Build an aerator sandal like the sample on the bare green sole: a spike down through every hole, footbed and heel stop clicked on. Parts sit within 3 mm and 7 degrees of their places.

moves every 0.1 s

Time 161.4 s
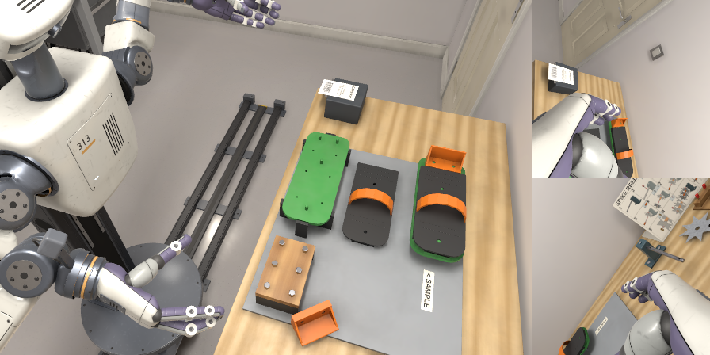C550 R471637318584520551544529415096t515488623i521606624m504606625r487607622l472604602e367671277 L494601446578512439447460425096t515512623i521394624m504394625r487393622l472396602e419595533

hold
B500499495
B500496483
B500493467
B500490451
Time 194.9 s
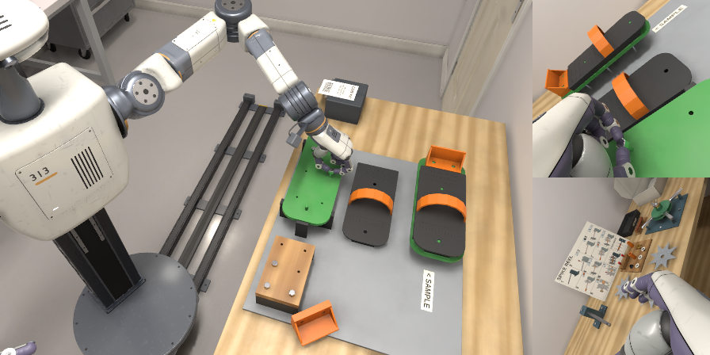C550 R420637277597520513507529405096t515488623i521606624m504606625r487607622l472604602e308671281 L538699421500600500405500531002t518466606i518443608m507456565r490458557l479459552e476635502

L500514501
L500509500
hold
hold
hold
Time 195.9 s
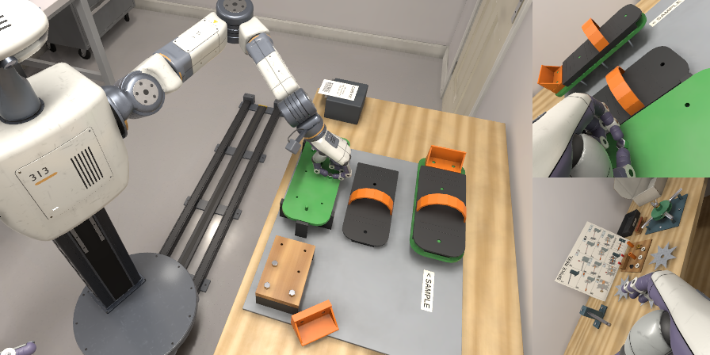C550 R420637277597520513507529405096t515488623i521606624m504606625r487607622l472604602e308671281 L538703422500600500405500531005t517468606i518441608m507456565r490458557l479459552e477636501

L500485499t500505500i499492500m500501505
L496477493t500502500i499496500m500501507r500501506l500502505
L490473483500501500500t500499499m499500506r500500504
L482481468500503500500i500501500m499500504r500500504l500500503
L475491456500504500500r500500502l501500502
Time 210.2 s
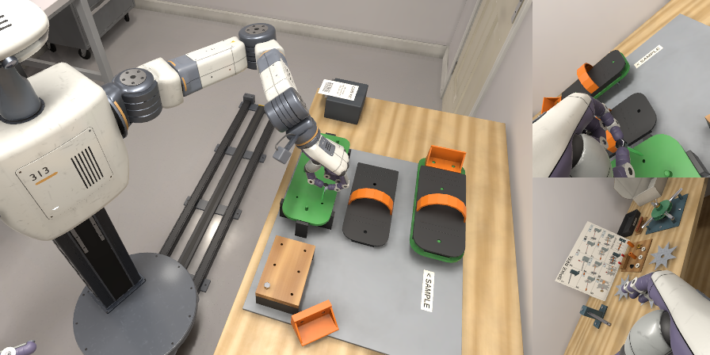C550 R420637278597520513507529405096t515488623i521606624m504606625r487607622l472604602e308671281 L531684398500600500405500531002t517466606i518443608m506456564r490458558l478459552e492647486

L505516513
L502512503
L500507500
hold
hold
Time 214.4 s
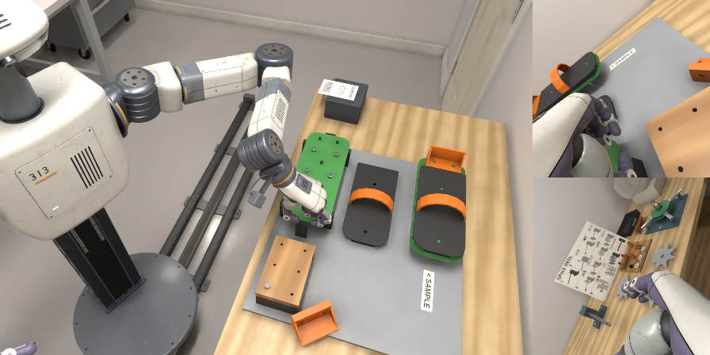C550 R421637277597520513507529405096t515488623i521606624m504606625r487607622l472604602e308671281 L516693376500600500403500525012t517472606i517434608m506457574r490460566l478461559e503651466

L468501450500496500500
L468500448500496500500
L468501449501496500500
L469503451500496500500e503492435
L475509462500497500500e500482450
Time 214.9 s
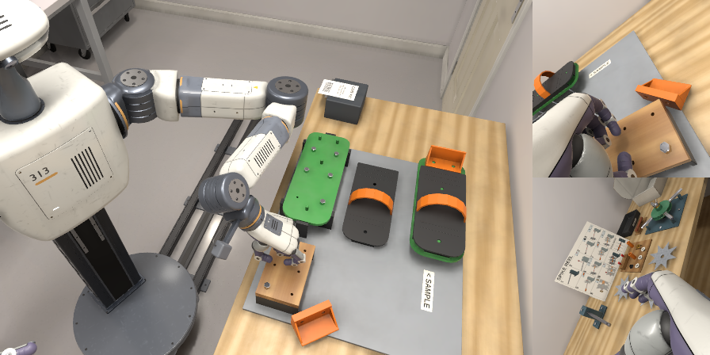C550 R420638277597520513507529405096t515488623i521606624m504606625r487607622l472604602e308671281 L501694352500600500402500518012t517472606i517434608m506457574r490460566l478461559e508652433

L485516477500498500500e499487471
L494521491e499501488
L499520498e499507496
L500518500
L500514500
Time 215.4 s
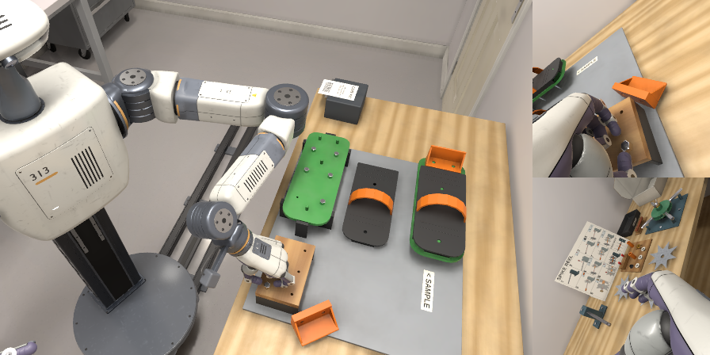C550 R421637277597520513507529405096t515488623i521606624m504606625r487607622l472604602e308671281 L497702346500600500401500517012t517472606i517434608m506457574r490460566l478461559e508651425

L500509500
hold
L500501500
hold
hold
Lt500495500i500505500
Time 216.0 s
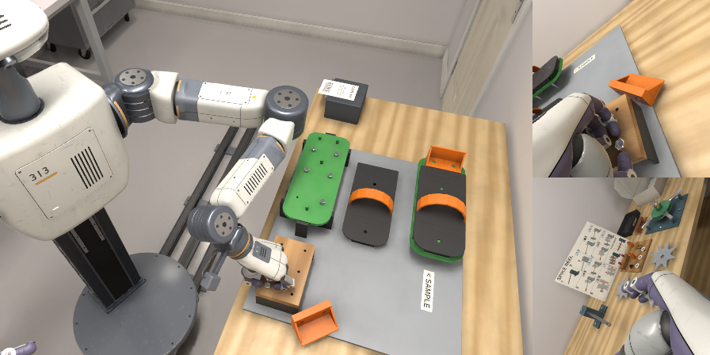C550 R420637277597520513507529405096t515488623i521606624m504606625r487607622l472604602e308671281 L497704346500600500401500517011t517472606i517434607m506457574r490460566l478461559e508652425

hold
hold
Li500504501
Lt500499500i500504501
Lt500498500i500504500
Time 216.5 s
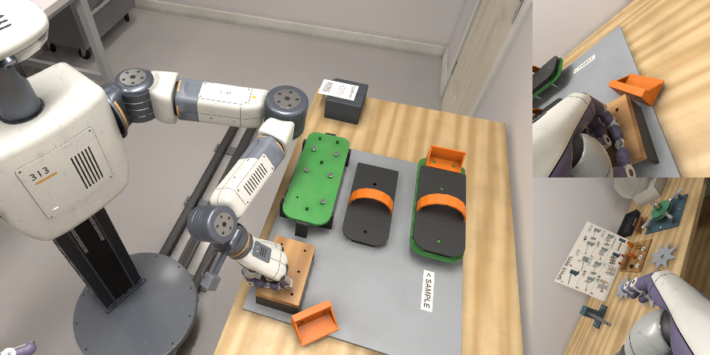C550 R420637277597520513507529405096t515488623i521606624m504606625r487607622l472604602e308671281 L497704346500600500401500517003t517467606i518441608m506457574r490460566l478461559e507652425

Lt500497500i501505500
Lt500500499i500501499
Lt501498498i501503498m500500498r500499498l501500498
Lm500500497r500500497
L500499500t500496499i500503499m500500497r500500497l501500497
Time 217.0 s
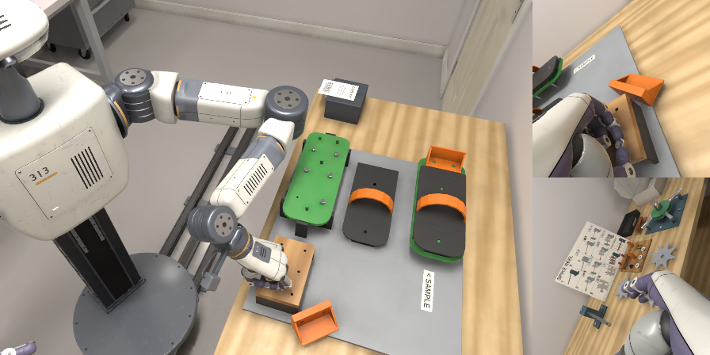C550 R420637277597520513507529405096t515488623i521606624m504606625r487607622l472604602e308671281 L497704346500600500401500517002t518466606i519442607m507457572r490460563l479461558e507652425

L500495500t500497499m500500497r500500497
L500486500i500504499m500500497r500500497l500500498
L500473500m500500497r500500497l500500498
L500462500t500497499m500500497r500500497l500499498
L500456500e500470501
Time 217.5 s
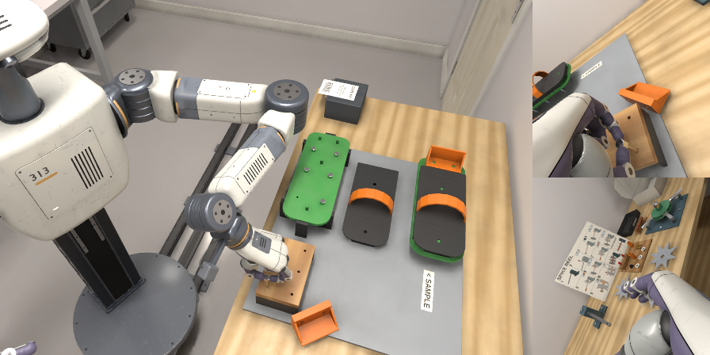C550 R420637277597520513507529405096t515488623i521606624m504606625r487607622l472604602e308671281 L497693346500600500401500517001t518466606i518443608m507456567r490460559l479460554e508647425

L503459509m500500497r500499498l500499498e500469510
L508467524500502500500e501475530
L514480540500503500500
L518491552500504500500m500499499r500498499l500499499
L520498557500504501500
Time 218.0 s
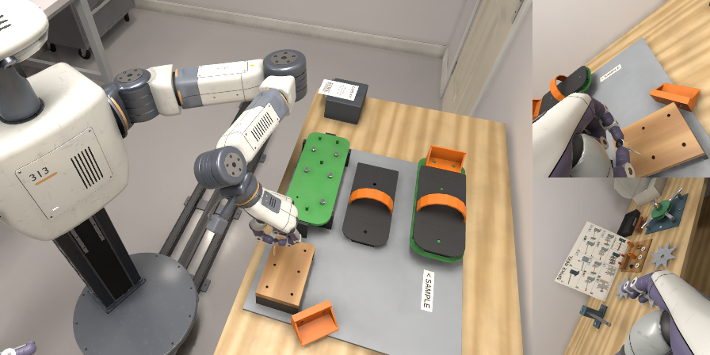C550 R420637277597520513507529405096t515488623i521606624m504606625r487607622l472604602e308671281 L502682362500600500402500521002t517466606i518443608m507456565r490458557l478459552e508638441

L519500558500504501500
L519500557500504500500
L519500557501504500500
L519500558501504500500
L519500558500504500500
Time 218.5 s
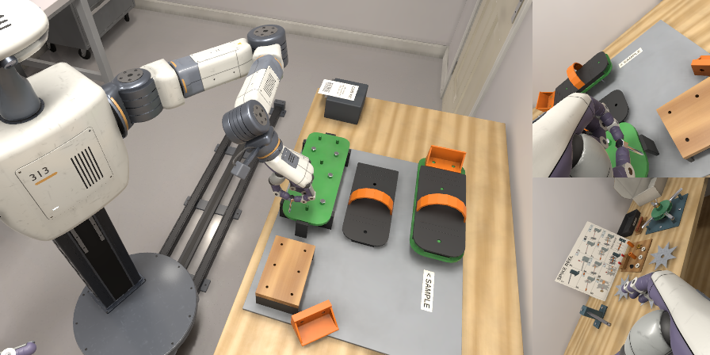C550 R420637277597520513507529405096t515488623i521606624m504606625r487607622l472604602e308671281 L512682390500600500404500528002t517466606i518443608m507456564r490457557l478459552e498642476

L517504552500504500500
L514511542500503500500
L509515527500502500500
L505516513
L502512503
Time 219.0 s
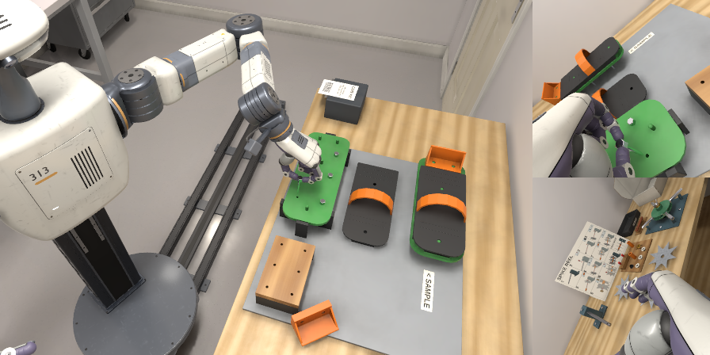C550 R420637277597520513507529405096t515488623i521606624m504606625r487607622l472604602e308671281 L517687405500600500405500532002t517466606i518443608m507456564r490457557l478459552e484646496

L500507499
hold
hold
hold
L501501500
L502502499
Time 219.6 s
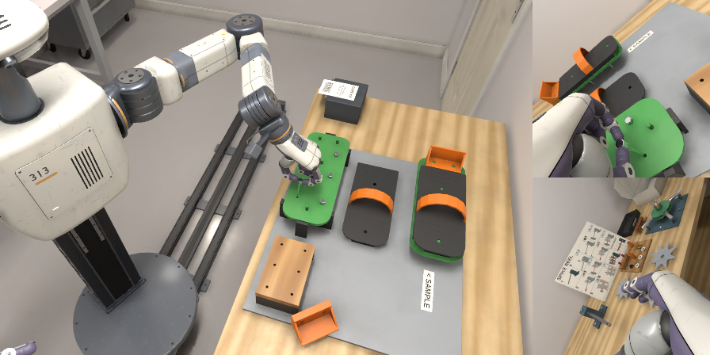C550 R420637277597520513507529405096t515488623i521606624m504606625r487607622l472604602e308671281 L517688405500600500405500531002t517466606i518443608m507456564r490457557l478459552e484646496

L501504499
L500506500
L500507500
L500507500
L500505500
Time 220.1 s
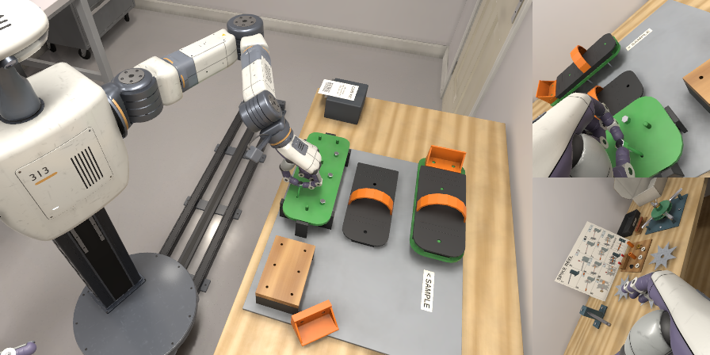C550 R420637277597520513507529405096t515488623i521606624m504606625r487607622l472604602e308671281 L517691405500600500405500531002t517466606i518443608m507456564r490457557l478459552e484646496

hold
hold
hold
L500504500
L499509500
L499515501
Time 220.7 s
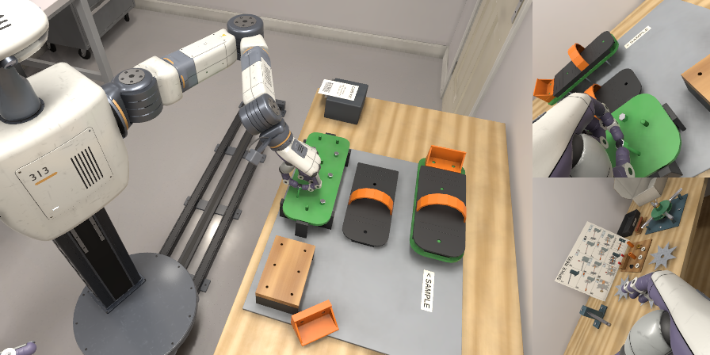C550 R420637277597520513507529405096t515488623i521606624m504606625r487607622l472604602e308671281 L517694405500600500405500531002t517466606i518443608m507456564r490457557l478459552e484646496

L498518501
L498520501
L498519501
L499514501
L500509500
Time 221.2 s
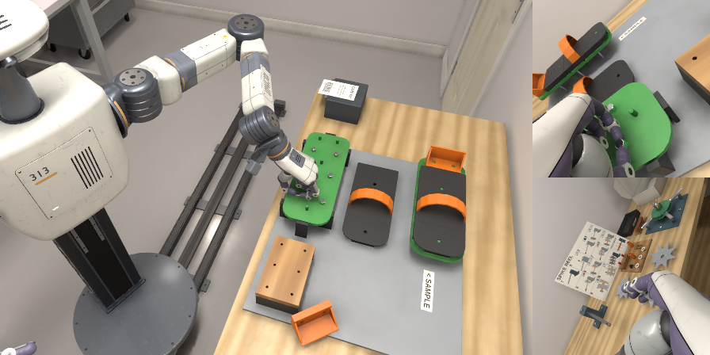C550 R420637277597520513507529405096t515488623i521606624m504606625r487607622l472604602e308671281 L516702405500600500405500531002t517466606i518443608m507456564r490457557l478459552e483647496

hold
hold
L500500500
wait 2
Lt500498499i500502499
L500501500t500499500i500501500
L500500500t500502500i500498500
L500499500t500505500i499496500
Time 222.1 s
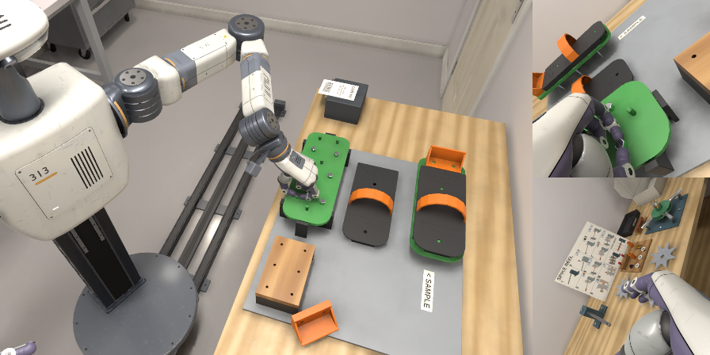C550 R420637277597520513507529405096t515488623i521606624m504606625r487607622l472604602e308671281 L516703405500600500405500531003t517467606i518442608m507456564r490457557l478459552e483647496

L500493500t500507500i499491500m500501502r500500502l500500502
L501486500t500505500m500501505r500502503l501502503
L506478501t500501500i500496500m500500506r500503504l501502505
L513474501m500500506r500501503
L528480503500500499500m500500505r500500502l500500504
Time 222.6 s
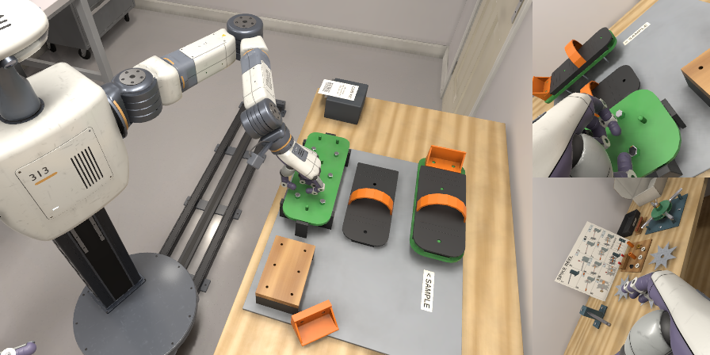C550 R420637277597520513507529405096t515488623i521606624m504606625r487607622l472604602e308671281 L518695405500600500405500531012t517472606i518434608m507456571r490460561l479461556e483646496

L542489504r500500502l500500502
L551497506499500499500r500500502l500500502
L554498506r500500502
L553499506499500498500r500500502
L552498506499500498500r500500502
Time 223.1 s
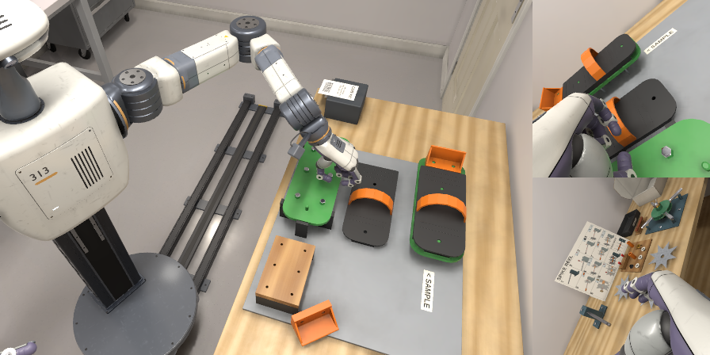C550 R420637277597520513507529405096t515488623i521606624m504606625r487607622l472604602e308671281 L542692408501600499405501531011t517472606i518434608m507457574r490460564l479461559e486646493

L552499506499500498500
L551498506498500498500
L543499505
L532499503
L517500502
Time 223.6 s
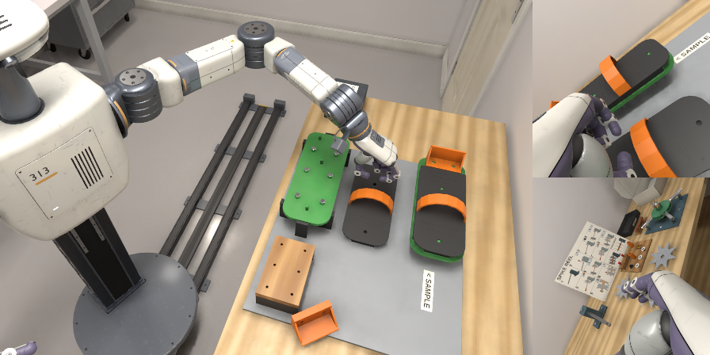C550 R421637277597520513507529405096t515488623i521606624m504606625r487607622l472604602e308671281 L564692410503600497405504532011t517472606i518434608m507456574r490460566l479461559e491647488

hold
hold
hold
hold
hold
Lt500505506i499492504m499499505r500500501
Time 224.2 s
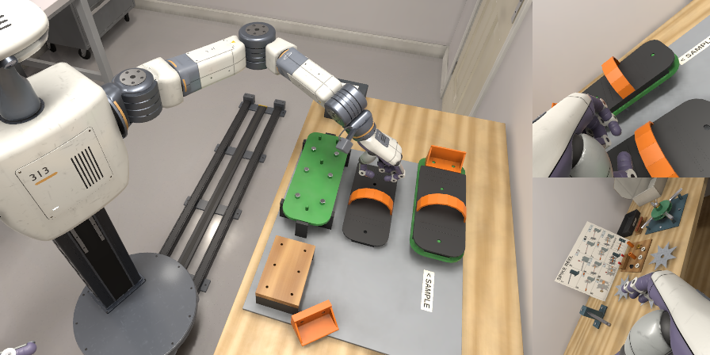C550 R420637277597520513507529405096t515488623i521606624m504606625r487607622l472604602e308671281 L565692410503600497405504532012t517472606i518434608m507456574r490460566l479461559e491647487

Lt500523515i498472509m498490523r499499515l501501507
Lt500545512i501456505m497455540r496477541l499494529
Lt497553497i504449494m498423529r493437545l494461545
Lt497541487i505464491m500425509r496419524l490421522
Lt496521487i503481492r499437501l490425497
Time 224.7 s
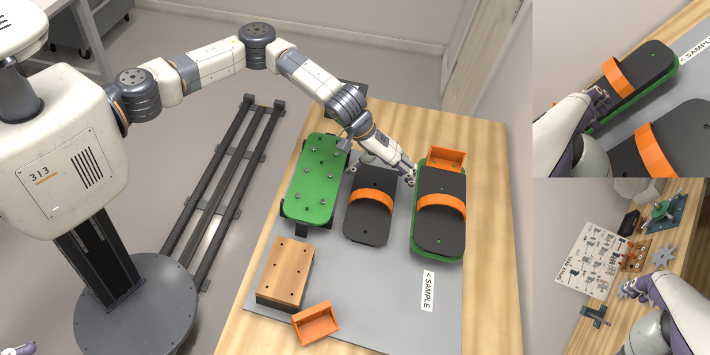C550 R420637277597520513507529405096t515488623i521606624m504606625r487607622l472604602e308671281 L565692410503600497405504531096t515532611i520373609m504378612r484391614l471404604e491647487

Lt500508493r503467490l495455481
Lt501503497r503486492l500484486
Lt501498502i500506505m500506505r502502503l504501502
L500505500t500488509i500512510m500512510r501508507l503503504
L500511500r500510508l502504504
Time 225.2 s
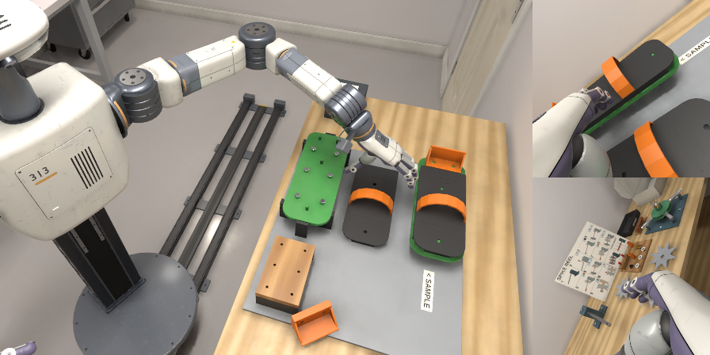C550 R420637277597520513507529405096t515488623i521606624m504606625r487607622l472604602e308671281 L565693410503600497405504531096t515529613i521378614m504378616r488378612l471381590e491647487

L500520500t500497502i500500499m500500499r500504503l501503503
L500526499i500502502m500502501r500503502l501503503
L500529500t500502499e501501499
L500529500t500499501l500501501e502500499
L499529500
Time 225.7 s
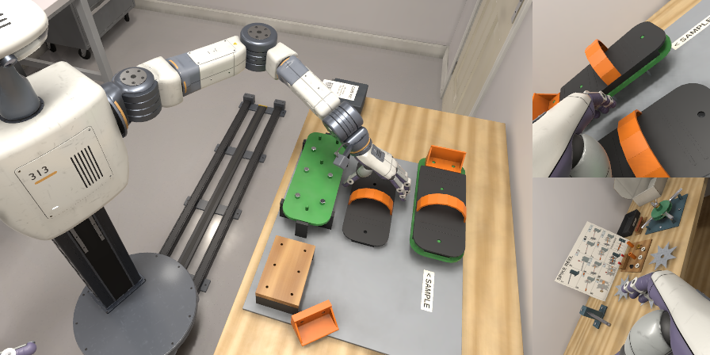C550 R420637277597520513507529405096t515488623i521606624m504606625r487607622l472604602e308671282 L565705410503600497405504531096t515527615i521382617m504382618r488382615l472385594e492648487

L499528500t500497501
L500523500i500502501m500501501
L500517500t500499501i500501500m499500500
L500509500t500499501
L500504500
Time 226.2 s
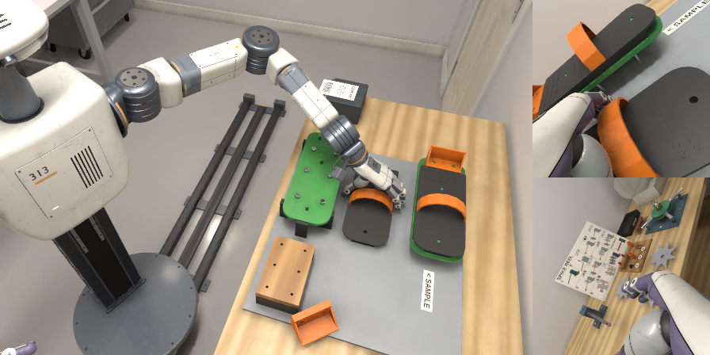C550 R420637277597520513507529405096t515488623i521606624m504606625r487607622l472604602e308671281 L565714410503600497405504531096t515524616i521383618m504382618r488382615l472385594e492649485

hold
hold
Lt500495503i500505503m501505503r500505503l500505504
hold
Lm500505503r500505503l500505504
Lt500499501i500504503m500505503r500504503l500504503
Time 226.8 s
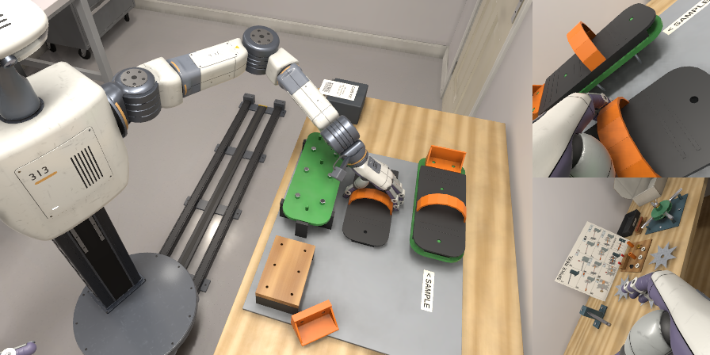C550 R420637277597520513507529405096t515488623i521606624m504606625r487607622l472604602e308671281 L565714410503600497405504531096t515519619i521388620m504387622r488387618l472390599e492649485

Lt500504498i500499500m500504503r500504503l500504503
Lm500504503r500505503l500507505
Lm500505502r499506502
Lm500506501r499506501
Lm500506501r500501500
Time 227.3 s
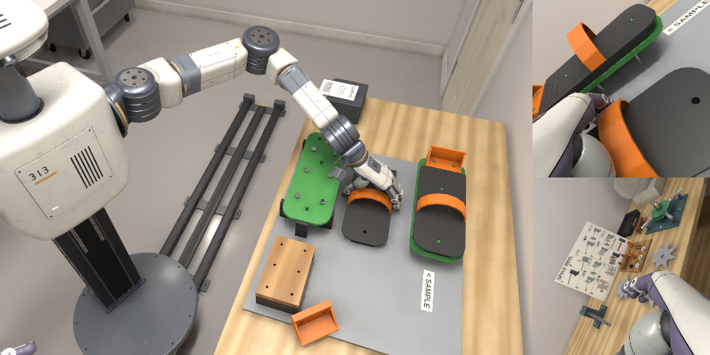C550 R420637277597520513507529405096t515488623i521606624m504606625r487607622l472604602e308671281 L565714410504600497405504532096t515523617i521387620m504394625r487395621l472398603e492649485

Lr500499500
Lm500506501l500498499
Lt500498501i500502501m500501500r500501500l500497498
Lt500493503i500505502m500502500
Lt500488504i500507502m500503500r500502501l500501501
Lt500488504i500507502m500505501r500503501l500502501
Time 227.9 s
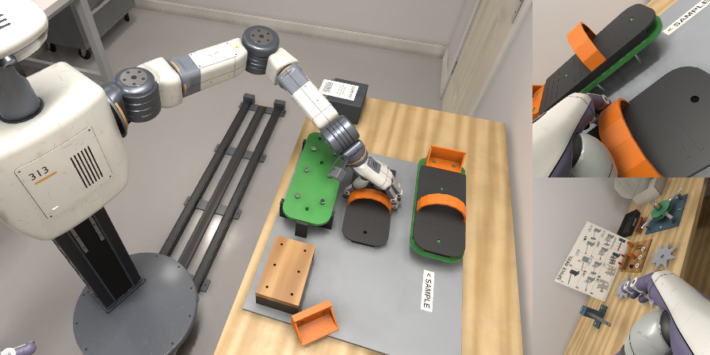C550 R420637277597520513507529405096t515488623i521606624m504606625r487607622l472604602e308671281 L565714410503600497405504532096t515518619i521391622m504394625r487394621l472398603e492649485

Lm500508501r500504501
L501499500t499491502i500507503m500511501l500498499
L500496500t498492502l500496498
L500488500t497492502
L500476499
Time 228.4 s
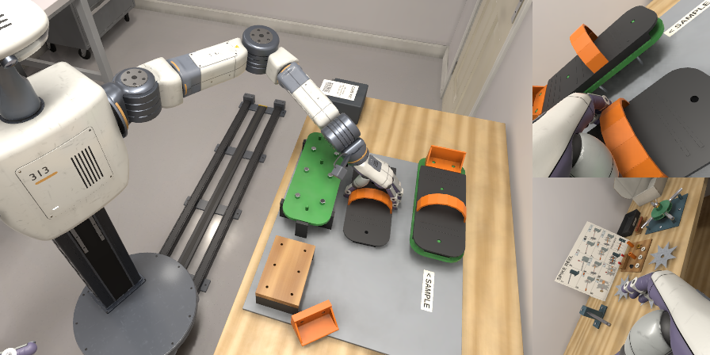C550 R421637277597520513507529405096t515488623i521606624m504606625r487607622l472604602e308671281 L565711410503600497405504531096t517518620i521391622m504395625r487394621l472395602e492649486

L500466499t496492501r501504501l500501500
L500461500
L497461501t495492501l500499500
L491463502m501510501l500497498
L480471505
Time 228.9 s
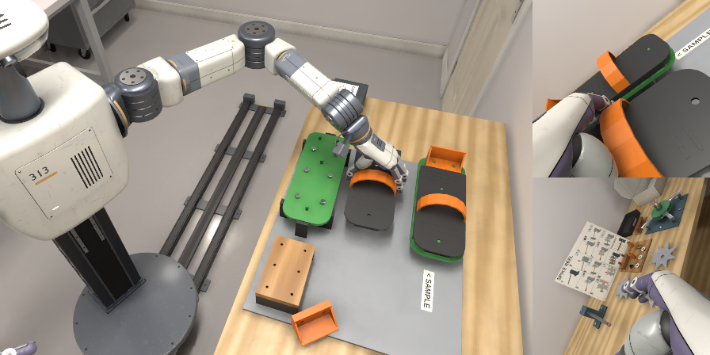C550 R421637277597520513507529405096t515488623i521606624m504606625r487607622l472604602e308671281 L563694411504600497405504531096t514518619i521392622m504395625r488394621l472395601e491647488

L468482508
L458494511
L455498511
L454500511t498493502
L455500511e476502522
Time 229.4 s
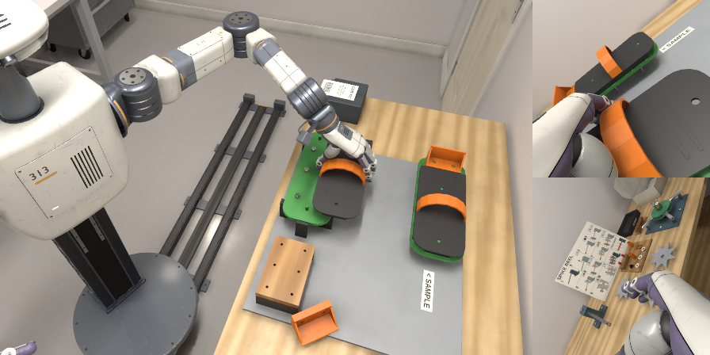C550 R420637277597520513507529405096t515488623i521606624m504606625r487607622l472604602e308671281 L543691416504600497405505531096t514518619i521392622m504395625r488395622l472394601e481645499

L457502511e477503520
L461505510e478503518
L471508507e484500512
L484510504e492500506
L496509501
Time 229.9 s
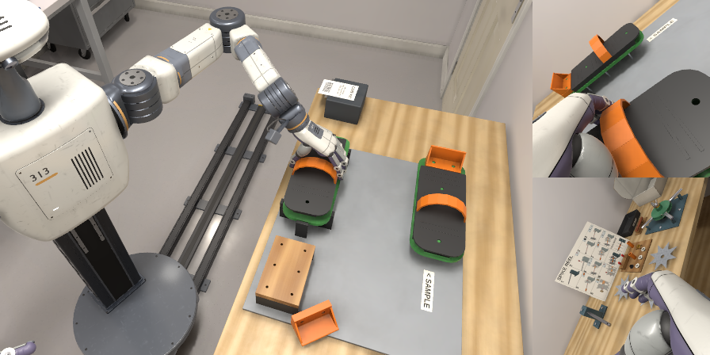C550 R420637277597520513507529405096t515488623i521606624m504606625r487607622l472604602e308671281 L529694420504600497405504531096t514519619i521392623m504396625r488395622l472394601e472646506

hold
hold
hold
hold
L500501500499500501500t499492502i499505502r500504501
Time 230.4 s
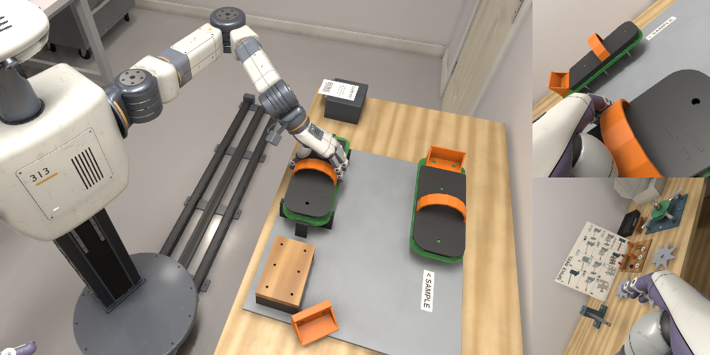C550 R420637277597520513507529405096t515488623i521606624m504606625r487607622l472604602e308671281 L529695419503600497405504531096t514519619i521392623m504396625r488395622l472394601e472646506

L501502500498501501500
L502504500497502501500
L502505500497502501500
L502506500
L501505500
